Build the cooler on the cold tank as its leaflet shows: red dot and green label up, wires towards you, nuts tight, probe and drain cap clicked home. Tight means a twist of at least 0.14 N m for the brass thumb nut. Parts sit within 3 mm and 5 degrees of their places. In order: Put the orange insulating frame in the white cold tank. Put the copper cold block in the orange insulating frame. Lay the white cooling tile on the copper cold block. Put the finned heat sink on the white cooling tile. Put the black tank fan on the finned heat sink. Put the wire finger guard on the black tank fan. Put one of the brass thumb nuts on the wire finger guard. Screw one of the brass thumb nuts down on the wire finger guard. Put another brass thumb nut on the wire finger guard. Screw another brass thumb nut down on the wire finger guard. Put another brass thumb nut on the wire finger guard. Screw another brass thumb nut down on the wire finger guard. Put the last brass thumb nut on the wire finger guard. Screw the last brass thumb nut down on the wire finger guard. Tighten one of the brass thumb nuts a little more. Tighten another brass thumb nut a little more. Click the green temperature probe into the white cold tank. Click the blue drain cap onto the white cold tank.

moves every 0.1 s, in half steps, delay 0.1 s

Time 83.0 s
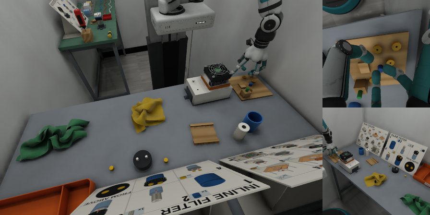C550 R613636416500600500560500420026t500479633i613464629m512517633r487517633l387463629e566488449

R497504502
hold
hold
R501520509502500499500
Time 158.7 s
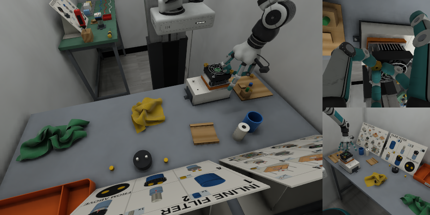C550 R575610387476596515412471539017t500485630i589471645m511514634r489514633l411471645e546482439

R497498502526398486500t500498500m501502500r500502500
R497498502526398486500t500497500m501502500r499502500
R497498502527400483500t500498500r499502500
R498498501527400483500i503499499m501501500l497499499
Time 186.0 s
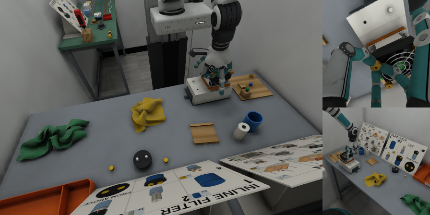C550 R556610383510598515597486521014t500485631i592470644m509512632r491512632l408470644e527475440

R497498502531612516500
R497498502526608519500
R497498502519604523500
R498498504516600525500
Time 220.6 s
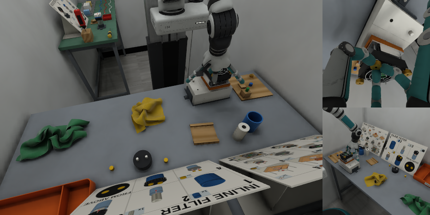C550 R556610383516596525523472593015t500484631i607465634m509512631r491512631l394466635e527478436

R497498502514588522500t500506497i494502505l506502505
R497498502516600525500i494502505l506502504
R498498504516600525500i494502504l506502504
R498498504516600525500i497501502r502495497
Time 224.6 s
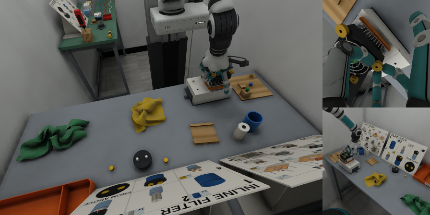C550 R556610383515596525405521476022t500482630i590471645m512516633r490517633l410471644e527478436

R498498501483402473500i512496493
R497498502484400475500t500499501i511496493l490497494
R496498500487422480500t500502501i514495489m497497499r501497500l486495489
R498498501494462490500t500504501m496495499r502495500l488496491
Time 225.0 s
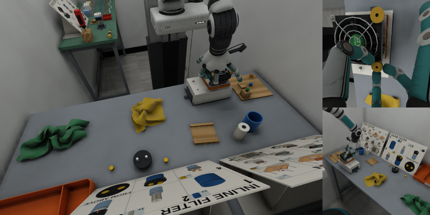C550 R556610383516596524446529421022t500482632i605466635m512516633r489516633l395466636e527477437

hold
Rt500500499m500499499r500500499
Rt500502497i500500501m499498497r502498497l501500501
Rt500504496i497501503m497496496r503496496l505501504
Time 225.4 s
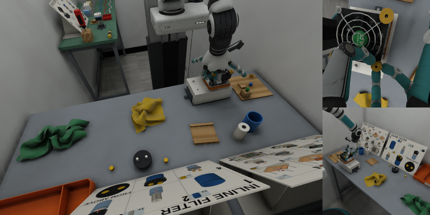C550 R556610383516596524450529419018t500484632i612463629m510514633r490514632l387463629e527477437

Rt500505496i494502505m496495495r504495496l507502506
Rt500504497i494502505m496495496l506502505
R497498502501508502500t500502499i494502505m497496498r502497498l506502505
R498498501506542510500i494502505l506502505
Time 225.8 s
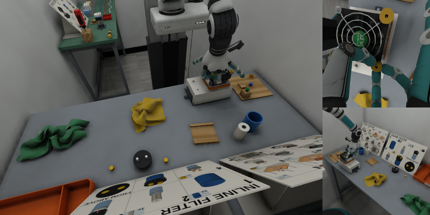C550 R556610383516596524448529420016t500485631i606465635m510514632r491513632l394465635e527477436

R498498501513578520500i494502504l506502505
R498498501516596525500t500503499i494502504m497496497l506502504
R498500504516598525500t500503498i494502504r501495497l503501502
R498500504516600525500t500504498i494502504m495497497r502495497
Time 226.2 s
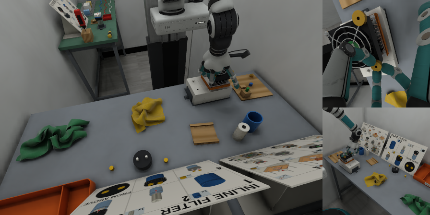C550 R556610383516596525407523471015t500485631i599468640m511512632r491513632l401468641e527478436

R497500502516600525500i493502504r502495497l502501501
R497500502516600525500i494502503
R497500502516600525500l503501502
R497500502516600525500i496502502m493498496l503501502
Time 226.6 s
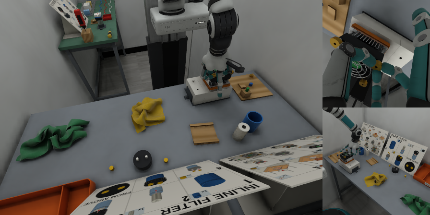C550 R556610383516596525410504543015t500486630i592470644m512511632r491513632l403469642e527478436

R497500502516600525500
R496500505516600525500
R498498504515592524500t500503498m495498497r501496497l501500500
R498498504510558515500t500501499i501500500m498500499r500498499l499500500
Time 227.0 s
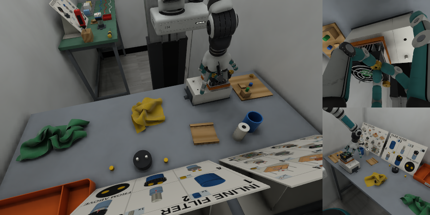C550 R556610383516596524461484591015t500485631i589471645m510512632r493514632l406469643e527477436

R498500504503514505500t500500499m502500501r499500501
R497500502494460490500r498501501
R498500501487420480500t500500499m502501500
R498498501484400475500t500499500m502501500r498501500l499500499
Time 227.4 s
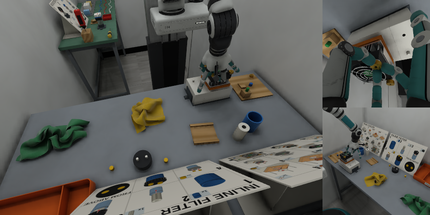C550 R556610383516596525443489581017t500483631i591471645m512512632r491514632l404469643e527478436

R498498504483396473500t500498500m502502500r498502500l498499499
R497498502483398473500
R498498501483400473500t500499501i512496493m498501500r499499500l490496493
R498498501488428481500t500503501i522492484m495498500r502496500l482494486
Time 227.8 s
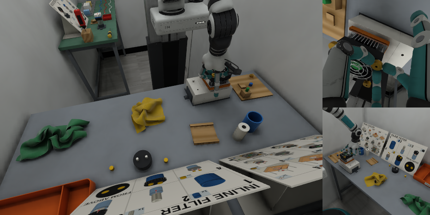C550 R556610383516596524403511520022t500481631i593470644m513514632r489516632l403468642e527478436

R498498501495468492500
Rt500504501m499501500r503496500
Rt500500499m499499498r500499499
Rt500502497i498501502m498496497r501498497l501500501
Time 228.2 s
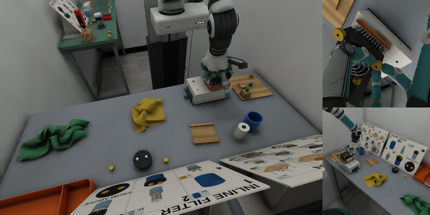C550 R556610383516596524401515505017t500484633i612463630m511515633r491513633l388463630e527478436

Rt500503496i494502505m497495496r502497496l506502505
Rt500504497m497495497r502497497l508503507
Rt500507495i494502505m495493494r504494495
R498498501500502500500t500512491i494502505m492489491r507491492l506502505
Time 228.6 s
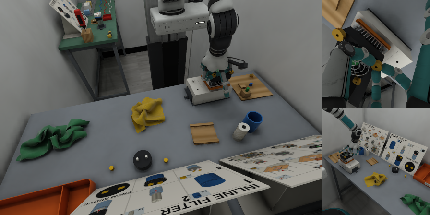C550 R556611383516596524401515506015t500485631i606465635m510513632r491512631l395466636e527478436

R498498501504524507500i494502504r507490492l506502504
R498498501509556514500t500512491i494502504m492489491
R497498499512576519500i494502504r506490492l503501502
R497498499513582520500t500514489i493502504m490488489r506487490l505502503
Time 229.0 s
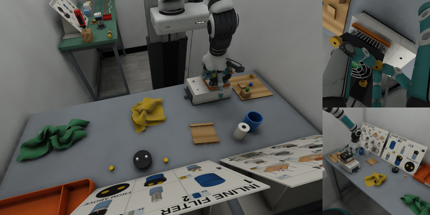C550 R556610383516596524408505539014t500485631i599468640m511512631r494513631l401468640e527478436

R496498500513582520500t500516487i493502504m489487488r506485488l505502503
R497498502513580520500t500514488i493502504m489490490r504485489
R497498502514580522500t500512491i494502503m490494494r501487492l504501502
R497498502514580522500t500513489m488494491r502485490l504501502
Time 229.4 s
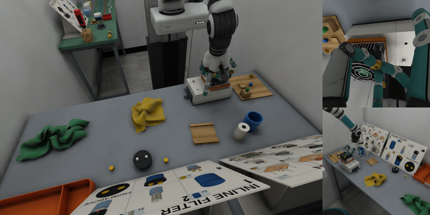C550 R556611383516596524446488583013t500485631i591470644m512509631r496514631l406470643e527478436

R497498502510558515500t500514488m487493490
R497498502504526507500t500513489m487494491r502486491l503501501
Rt500515488m485493489r504485490
Rt500516485m484492487r505484488l502501501
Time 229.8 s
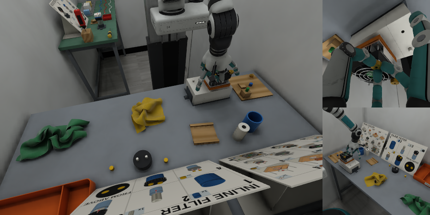C550 R556611383516596524471481594013t500486631i589471645m512508632r494513631l410471645e527478436

Rt500515487m487490488r506487489
Rt500507495m494496496r502493496
R497498502499498498500t500499500m500500501r500499500l499500500
R497498502495470492500m500501500r499500500
R497498502488430481500t500499500m500501499r499501500
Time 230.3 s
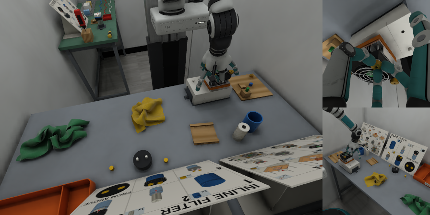C550 R556610383516596524462483591015t500484631i589471645m514509633r493513631l409471645e527478436

R497500502485406476500m500501499
R497500502484398475500t500498499m501502499r500502499
R498498501486414478500t500504497i522493485m493499497r501496498l480493486
R499498503491452486500t500513492i518494489m488493492r504490494l484494489
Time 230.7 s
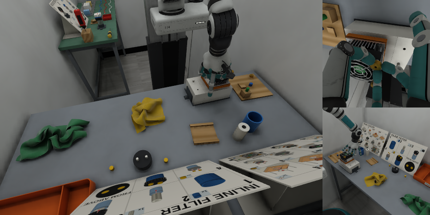C550 R556610383515596525412502547017t500483631i593470643m513511631r492514630l405470643e527478436

Rt500518486i508497495m486487486r509485488l493497495
Rt500517487i495502503m488486487l506502504
R498498504502514503500l506502504
R498498504506542510500i494502504r510486487l506502504
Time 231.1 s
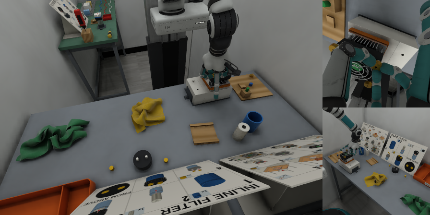C550 R556610383516596524410504544013t500485631i600468639m511510631r492512631l400468639e527477436

R497498502511564517500t500517486i495502503l507502504
R497500502513574520500i495502503l507502504
R497500502513576520500i495502503m486488485l507502504
R495500503513578520500
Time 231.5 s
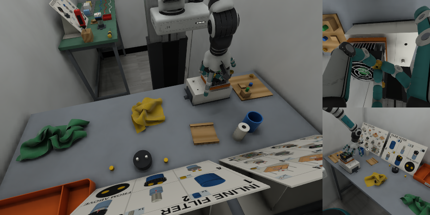C550 R556610383516596524442489581014t500485631i594470642m514509632r495514631l407470643e527477437

R495500503511566517500i496501502m484488485l503501502
R493500504508538509500
Rt500516486i497501502m483488484r506483485l501501500
hold
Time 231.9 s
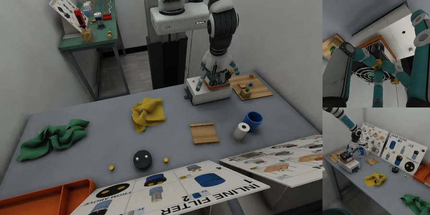C550 R556610382517596524470482594015t500485631i590471644m514508632r495515632l410471645e527477436

hold
Rt500510492m490492491r504489491
R494500506500494500500t500502499i501500499m498499499r501498499
R494500506495458492500t500499500m500501500r500501500
R496500505488422481500r500501500
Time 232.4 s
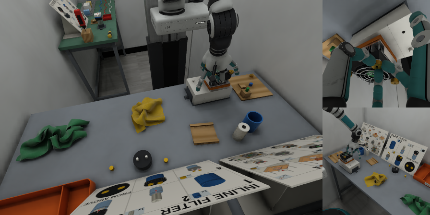C550 R556610383516596524465483592015t500484631i589471645m514508632r495514631l411471645e527477436

R497500502484402475500t500499499m501501500r500502500
R497500502483398473500t500499501i507497497m499502500r498500500l495498498
R498500501487424480500i523492485m492500500r496498501l477492484
R498498501495464492500t500499501m495503500
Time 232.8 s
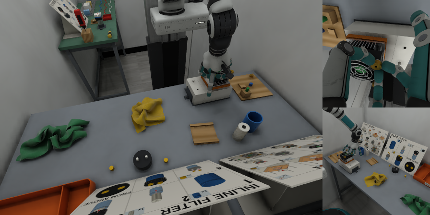C550 R556610383516596525413502549018t500482632i594469643m514510633r494515632l407470643e527478436

R498498501499492498500t500507495i511496491m493495495r502493496l487496491
R499498503500502500500t500515488i498501501m491488488r507488489l501500501
R499498503503522505500t500516487i494502505m491486487r509487488l506502505
R499498503507550512500t500516487i494502505m491485486r508487488l506502505
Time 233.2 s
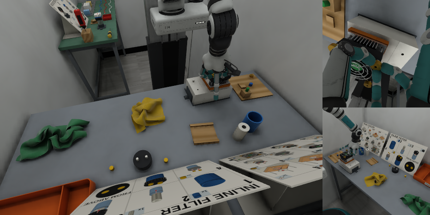C550 R556611383516596525410504543014t500484631i608465633m510511632r492512631l392465633e527478436

R498496501511568517500t500517486i494502505m490485486r508486488l506502505
R498498501512574519500t500513489i494502504m491489489r504488491l506502504
R497498499513574520500t500511491i494502504m490492492r500489494l506502504
R496498500513574520500i494502504r499488494l506502504
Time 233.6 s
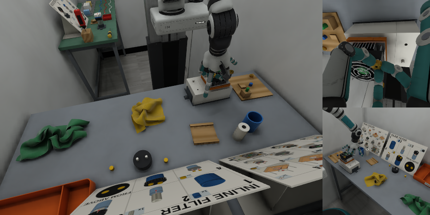C550 R556610383516596525441489580014t500485631i601467639m514507631r497514630l399467639e527478436

R497498499510556515500t500511490i493502504l507502504
R497498502503528508500t500512490i493502504m489495492r499487494
Rt500514488m487493490r500485491
Rt500515487i496502502m486492489r501483490l504501502
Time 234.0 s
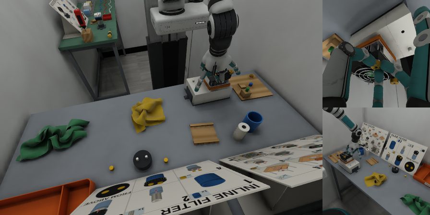C550 R556611383516596524471481594013t500485631i593470643m514506631r496514630l406469643e527478436

Rt500516486i497501501m488491488r502484489
Rt500508494i499500500m493496495r502493496l501500500
Rt500499500i502499499m500501500r501500500l498499499
Rm500501500r500501500
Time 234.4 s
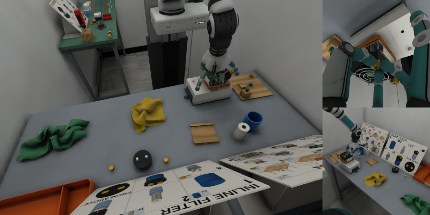C550 R556610383516596524471481594014t500484631i590470644m514505631r497514631l409470644e527478436

R497498502t500499500m500501500r499501500
Rm500501500r498501500
Rt500499499m500502499r498501500
Rt500498499m501503499r497502500
Rr499501500
Rm501501500
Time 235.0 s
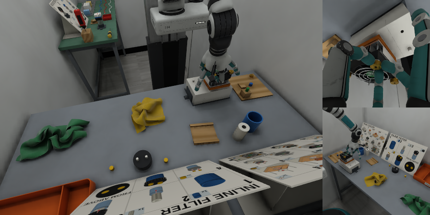C550 R556610383516596524471481594020t500481630i592470644m515508631r494517631l406469643e527478436

Rt500499501i506498497m500503501r498501501l495499497
R496478498t500495502i512496492m500508502r494503502l488497492
R494448494500498500500t500493502i513496492m501511502r492504502l487496491
R507426503496474493500t500495501i512496491m500509501r493504501l488496491
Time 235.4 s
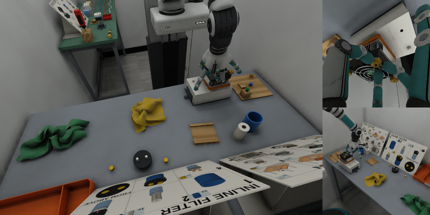C550 R556606382516596524470481594028t500477632i602467638m516515632r489519632l397467637e526476439

R525422517487438487500i510497492l491497493
R545438531481412481500i505499496l494498495
R559460538481404481500m500501500r499500500
R563482541484402482500i504499496m500501500
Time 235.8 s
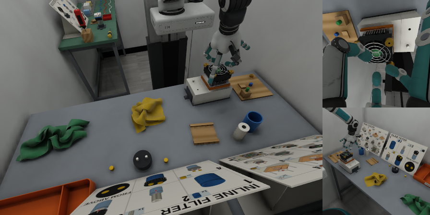C550 R565593387514597521423497564035t500474632i610464632m516520632r485521632l388464630e527470450

R563494541484402482500l499500499
R559502541482402483500
R556504540482402483500
R554508537485402483500
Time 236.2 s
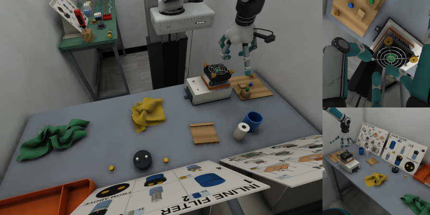C550 R578593395511598517401512496035t500474632i613464629m515521633r485521632l388464629e531469454

R555512534486402485500
R553514535484402486500
R553514535485400488500
R550518535486400490500
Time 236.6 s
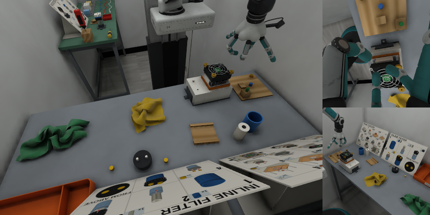C550 R590596402508599513431515429035t500474632i613464629m515521633r485521632l387464629e536470456

R549520533486400490500
R549524533489400490500
R547526534489400490500
R546530532489400493500
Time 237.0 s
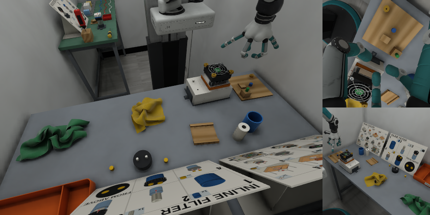C550 R601602409506599510498510401035t500474632i613464629m515521633r485521632l387464629e543472456

R545534531489400493500
R544540529490400495500
R541546528491400496500
R538552526491400496500
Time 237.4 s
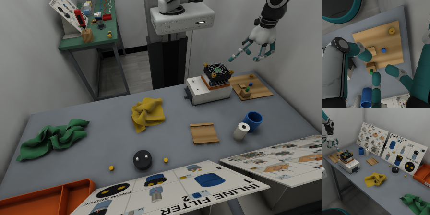C550 R611611414503600506567502425035t500474632i613464629m515521633r485521632l387464629e552476456

R534560524492400498500
R527568521492400498500
R522576517493400500500
R515574512494414499500
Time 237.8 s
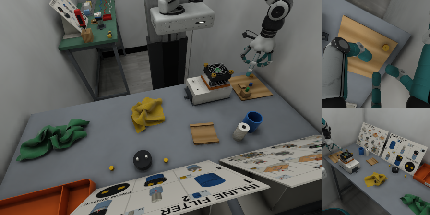C550 R618625418501600502600499490035t500474632i613464629m515521633r485521632l387464629e563484453

R507570507496436500500
R500548504497462499500
R499520503497484499500
hold
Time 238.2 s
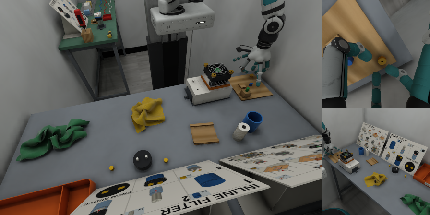C550 R619636419500600500597500523035t500474632i613464629m515521633r485521632l387464629e569490451

R497496502500500500500
hold
hold
R500500500501500497500
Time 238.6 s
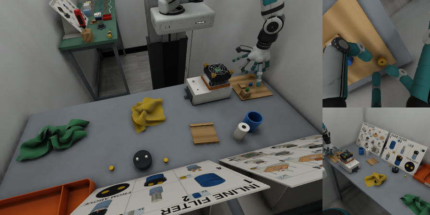C550 R619636419500600500597500523035t500474632i613464629m515521633r485521632l387464629e569490451

R508512505502500492500
R513524506504500483500
R510528505504502483500
R507528503503502489500
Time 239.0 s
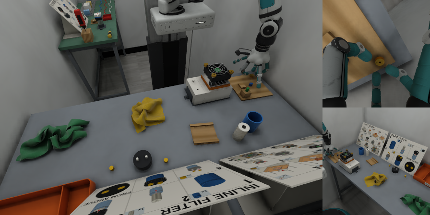C550 R622641420509600502597491522035t500474632i613464629m515521633r485521632l387464629e570492449

R504522502501500494500
R499516503
R498506501
hold
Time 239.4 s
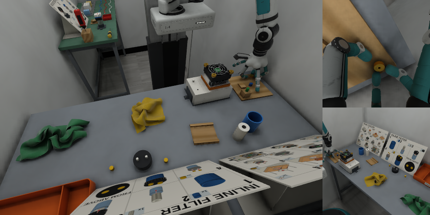C550 R623645420511599502597489522035t500474632i613464629m515521633r485521632l387464629e571495448

hold
hold
R488498500
R480498498
R476498496
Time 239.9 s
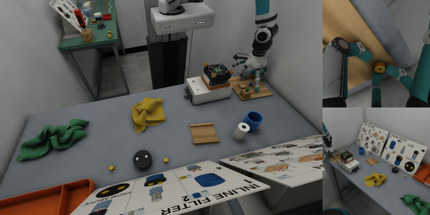C550 R621645420511599502597489522035t500474632i613464629m516521633r485521632l387464629e571494447

R479498497
R487498499
hold
R497498502
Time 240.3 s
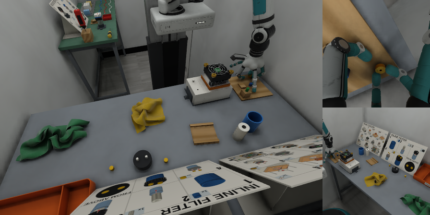C550 R618645419511599502597488522035t500474632i613464629m516521633r485521632l387464629e570494447

hold
hold
R505500504499500506500
R512500504497500511500
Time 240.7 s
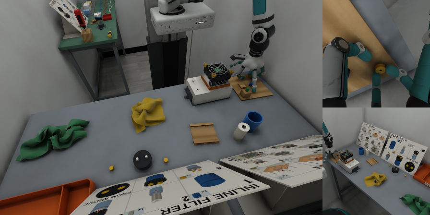C550 R618645419510599502597490522035t500474632i613464629m516521633r485521632l387464629e570494447

R515500505495500515500
R513498501495500515500t500501500m499499500r501499500
R507498503t500505500m497496500r503496500
R501498502t500508500m495493500r505493500
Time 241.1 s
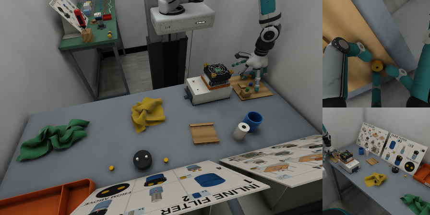C550 R621645420501600500597500522033t500476632i613464629m515520633r486520632l387464629e574496449

R497498502500500500500t500510500m494491500r506491500
Rt500500499i499500501m499499499r501499499
R498498501t500501499i496501504m498498499r501498499l504501504
Rt500502499i495501505r501499499l506502505
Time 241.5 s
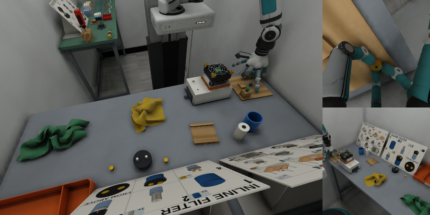C550 R621645420500600500597500522020t500481632i612464630m511515632r490515632l388464630e574496449

Rt500503500i494502505l506502505
Ri497501503
Rm499498499l505501503
Rl504501503
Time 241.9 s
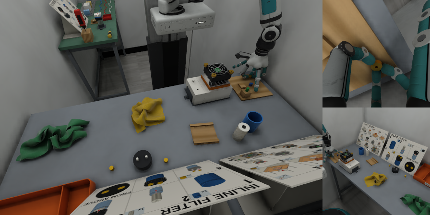C550 R621645420500600500597500522017t500483632i605466636m510514632r490513632l395466635e574496449

R498492501
R496462500500504500500i501500499l502501502
R493426500500514500500r501499499
R485396498500534500500
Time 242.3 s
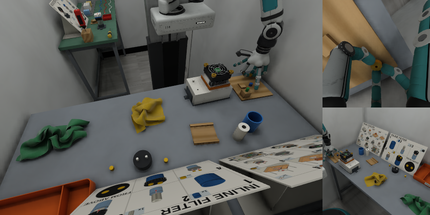C550 R621637419500600500598500518017t500483632i605466636m510514632r490513632l397467638e570491451

R473382495500554500500
R453382489500570500500
R434392485500578500500
R413408479500580500500
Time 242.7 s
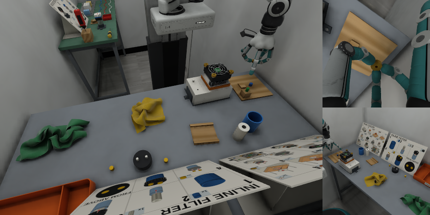C550 R612613417501600499596499471017t500483632i604467637m510514632r491513632l398467638e554476458

R399426474500582500500
R388446471501582502500
R382462470499580503500
R378480468498574501500
